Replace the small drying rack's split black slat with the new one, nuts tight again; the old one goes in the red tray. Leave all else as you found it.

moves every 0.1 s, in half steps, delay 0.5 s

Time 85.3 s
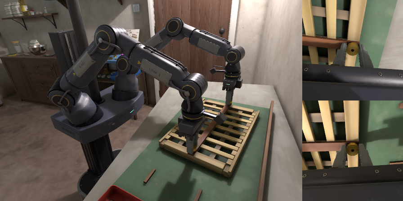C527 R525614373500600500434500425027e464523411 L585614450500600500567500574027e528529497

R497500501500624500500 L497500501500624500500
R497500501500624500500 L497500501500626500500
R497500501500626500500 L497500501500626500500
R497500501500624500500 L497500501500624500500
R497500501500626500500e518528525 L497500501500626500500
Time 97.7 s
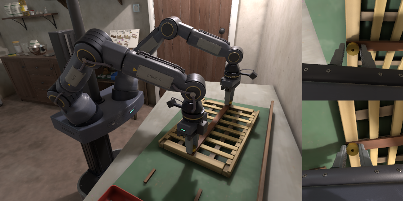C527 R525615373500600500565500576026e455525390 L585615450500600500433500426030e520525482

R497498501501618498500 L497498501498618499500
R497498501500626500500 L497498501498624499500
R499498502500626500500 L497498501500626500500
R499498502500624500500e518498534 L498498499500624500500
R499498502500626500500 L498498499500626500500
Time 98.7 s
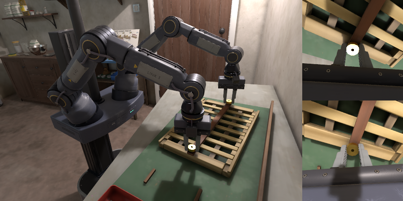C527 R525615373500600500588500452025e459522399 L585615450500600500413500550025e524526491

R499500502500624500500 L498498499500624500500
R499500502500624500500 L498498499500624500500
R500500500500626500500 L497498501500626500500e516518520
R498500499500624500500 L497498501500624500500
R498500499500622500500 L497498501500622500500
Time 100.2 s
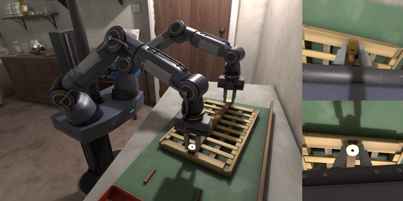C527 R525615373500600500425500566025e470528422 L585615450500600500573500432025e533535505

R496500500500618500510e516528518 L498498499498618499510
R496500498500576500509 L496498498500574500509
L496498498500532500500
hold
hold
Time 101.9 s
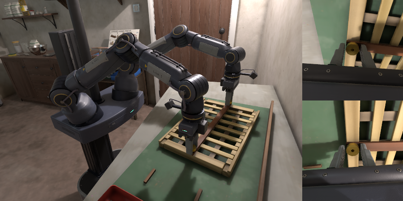C527 R525615373500600500546500589034e475535430 L585615450499600500452500413034e536540509

R496498498500374500500 L497498501500372500500
R496498498500374500500 L498496499500374500500
R497500501500378500500e489490474 L497496501500378500500
R497498501500374500500 L498498499500376500500
R497498501500374500500 L498498499500374500500
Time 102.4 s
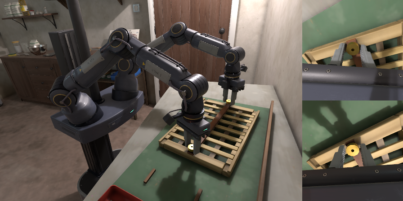C527 R525615373500600500432500574034e470528423 L585615450500600500566500425034e533535505

R498498499500376500500 L498498499500376500500
R498500499500376500500 L496498500500374500500e494494484
R498498499500376500500 L497498501500374500500
R497498501500378500500e489498474 L497498501500378500500
R497498501500378500500 L498496499500378500500
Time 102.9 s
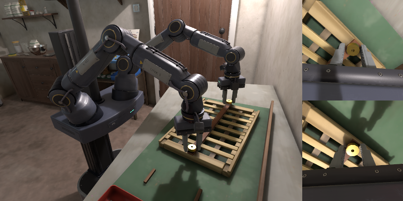C527 R525615373500600500402500481034e467525417 L585615450500600500599500516034e531532502

R497500501500376500500 L498498499500376500500
R498498499500376500500 L498498499500376500500
R498498499500376500500 L497498501500376500500
R497498501500374500500 L497498501500374500500
R496498500498374499500e489504474 L497498501500374500500
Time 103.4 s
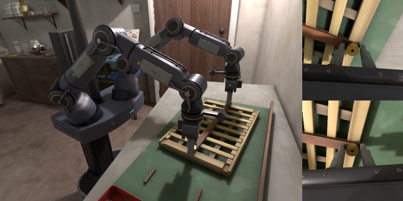C527 R525615373500600500485500401034e462523408 L585615450500600500517500598034e528529496

R497498501498376499500 L497498501500376500500
R497498501500378500500 L497498501500378500500
R498498499500376500500 L498498499500376500500e493500480
R498500499500376500500 L498498499500376500500
R497500501500374500500 L497498501500374500500
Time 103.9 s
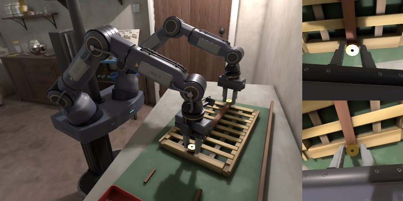C527 R525615373500600500577500436034e459523400 L585615450500600500425500566034e525527491

R497500501500382500500 L497500501500382500500
R497498501500408500500 L498498499500408500500
R497498501500440500500 L497498501500438500500
R499498502500456500500 L497500501500456500500e481508457
R497498501500458500500 L497502503502460501500e467520423
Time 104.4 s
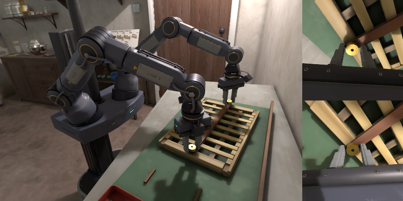C527 R525615373500600500591500541034e456524393 L585615450500600500408500462034e522526486

R497500501501460498500 L498498499502460501500e460534405
R497500501500462500479e489520469 L500496500501462498479e462546406
R498498499500476500500 L500494500499476497500e474536439
hold
hold
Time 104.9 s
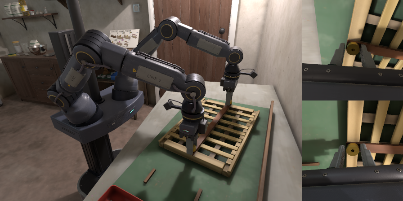C527 R525615373500600500546500589034e454526388 L585615450499600500452499412034e519526479

hold
hold
R499498502500508500500 L499500502500508500500
R499498502500550500500 L499500502500550500500
R499498502500596500500 L499500502500596500500
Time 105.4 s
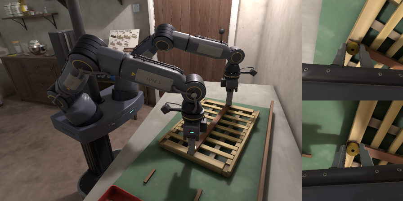C527 R525615373500600500526500597027e452528383 L585615450500600500472500404027e511533462

R499498502500620500500 L499500502500620500500
R499498502500624500500 L499500502500624500500
R497498501500622500500 L499500502500622500500
R497498501500626500500 L497500501500626500500
R497498501500626500500 L497500501500626500500
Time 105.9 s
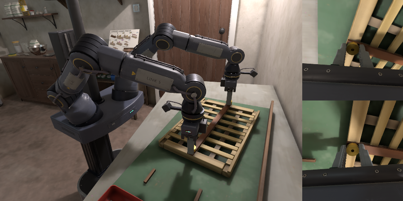C527 R525615373500600500547500588027e452528384 L585615450500600500450500413027e511532463

R499498502500622500500 L497500501500622500500
R499498502500626500500 L497500501498626499500e511496520
R499498502500626500500 L497500501498626499500
R499498502500626500500 L496500500500626500500
R497498501500626500500 L496500500500626500500
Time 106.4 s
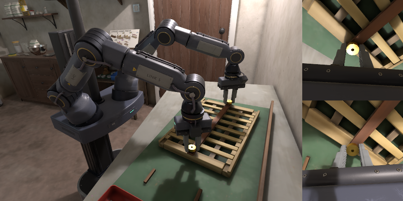C527 R525615373500600500599500485027e455524392 L586615450500600500401500517027e515528471

R497498501500622500500 L496500500500624500500
R497498501500624500500 L495500502500626500500
R499500502500626500500 L495500502500626500500
R499500502500626500500 L497500503500624500500
R497500501500626500500 L497500501500624500500
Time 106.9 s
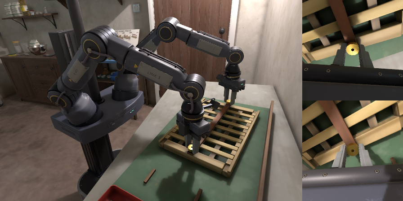C527 R525615373500600500540500408027e458523397 L586615450500600500462500593027e517527475

R497498501500624500500 L497500501502624501500
R497500501500626500500 L497500503502626501500
R497500501501624498500e520510535 L497500503500624500500
R497500501500622500500 L498500504500624500500
R497500501500626500500 L499500502500626500500
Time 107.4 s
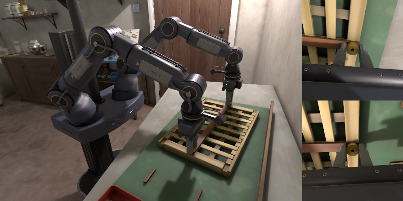C527 R525615373500600500427500432027e462523406 L585615450500600500575500567027e521526484

R497500501500624500500 L499500502500622500500
R497500501500626500500 L499500502500624500500e512510514
R498500499500626500500 L499500502500626500500
R498500499500624500500 L499500502500624500500
R498500499500626500500 L499500502500626500500
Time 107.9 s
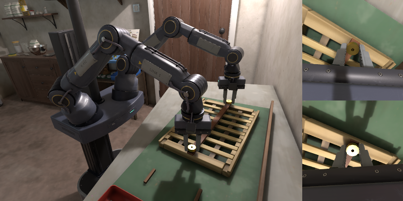C527 R525615373500600500403500526027e465524414 L585615450500600500596500471027e524526490

R498500499500614500500 L500500500500616500500
R498500499500572500500 L500500500500574500500
R498500499500530500500
hold
hold
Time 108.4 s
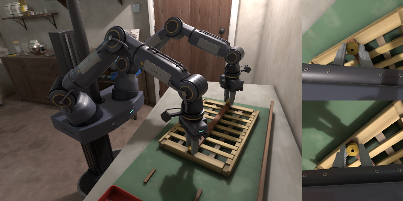C527 R525615373500600500482500598027e469527421 L585615450500600500516500401027e527528495

R498500499500530500500 L498500499500530500500
R498500499500556500500 L498500499500558500500
R498500499500556500500 L498500499500558500500e517518522
R498500499500542500500e511514511 L496500498500540500500e530536543
R498500499500532500523e518530525 L496502498500532500523e541560558
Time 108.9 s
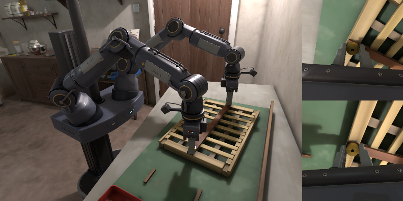C527 R525615373500600500526500597027e471529424 L585615450500600500472500404027e528530497

R498500499500522500500e519534527 L498500499498522499500e534558549
R498500499500512500500
hold
L496498498500502500500
R497498501
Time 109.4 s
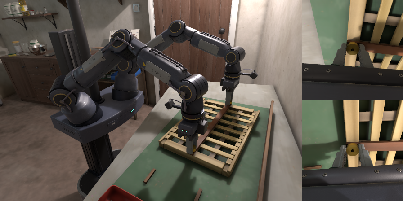C527 R525615373500600500560500580027e472531426 L585615450500600501438500421027e532533502

hold
R497486501 L496486498
R496468500e498496504 L496468498e499498502
R484436502e488478512 L491436511e493484517
R463408506e472454521 L482406533e483464536
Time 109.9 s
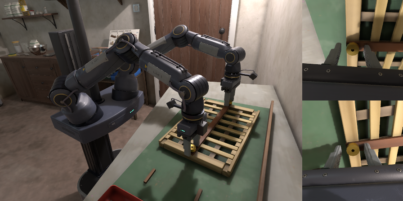C527 R525615373500600500566500575050e475535430 L586615450500600500432500426050e536540509

R436394512 L470392557e472446556
R418400515 L461400572e464446570
R423422513 L464422570e468460565
R442446510 L472446551e478476547
R468474504 L485472524e491492522
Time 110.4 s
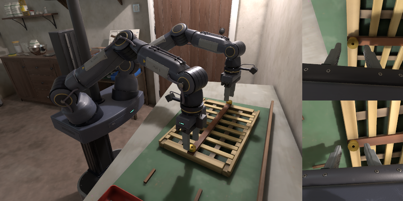C527 R523606374500600500566500575050e473532431 L585606452500600500432500426050e535538510

R487490499
L497496501
hold
R496498500
hold
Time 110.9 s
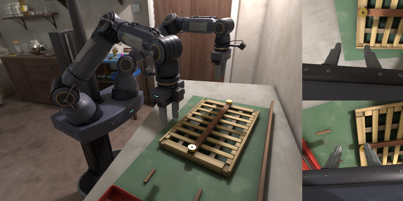C527 R507586377501600500566500575050e461516439 L577586467501600500433500426050e527526526

hold
hold
hold
hold
hold
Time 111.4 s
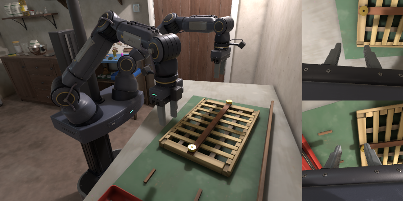C527 R506585377500600500566500575050e460515439 L577585467500600500432500426050e526526527

hold
hold
hold
hold
hold
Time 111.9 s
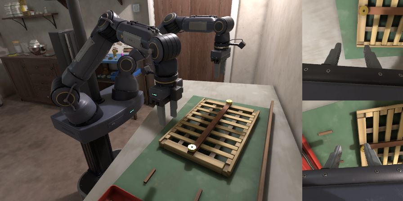C527 R506585377500600500566500575050e460515439 L577585467500600500433500426050e526526527

done
